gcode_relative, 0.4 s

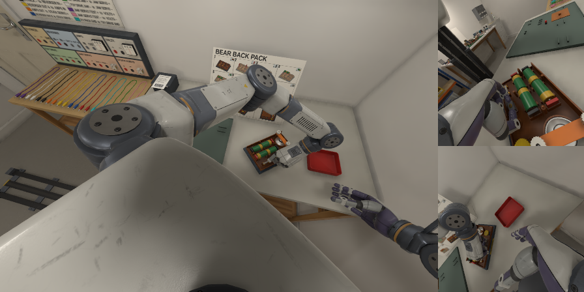R 442 -135 146, -18 89 -41, 79 -11 -60, 96, tips 15 -12 123, 21 106 124, 4 106 125, -13 107 122, -28 104 102. L 469 79 23, 1 17 -98, 95 -29 -4, 9, tips 19 -30 106, 18 -63 107, 6 -45 62, -11 -43 56, -22 -42 51. Base. Head 47 60. Camera 93 48 631, 34 36 -87, 74 -68 0

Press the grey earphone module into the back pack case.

T2 G91 G1 X0.2 Y0.7 Z-8.3 A0.0 B0.0 C0.0 S0.0
